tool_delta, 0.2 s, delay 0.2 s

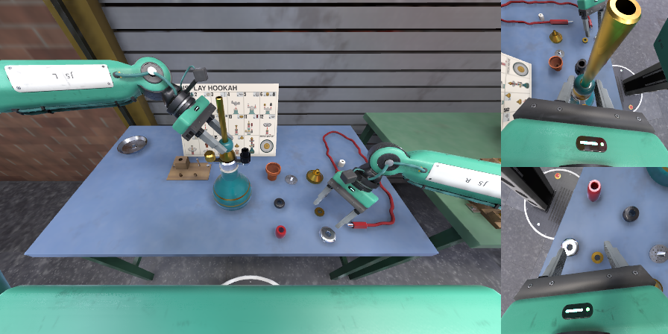R 235 466 234, -43 87 -23, -54 -4 84, 75. L -69 293 348, 69 70 -19, -27 0 -96, 40. Base. Head 0 48. Camera 543, 0 75 67, 100 0 0

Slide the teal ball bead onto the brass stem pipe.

R514463497516512483500 L499500500500500500490 B500500500
